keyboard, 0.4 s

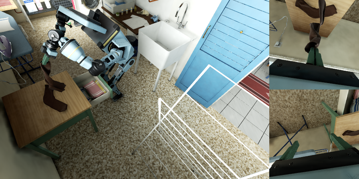R -673 844 1214, -32 91 -26, 63 0 -78, 110. L -542 671 666, -51 75 -42, 64 0 -77, 2. Base. Camera 1806, 8 81 59, 100 -10 0

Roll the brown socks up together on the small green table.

L> r7 s3 j1
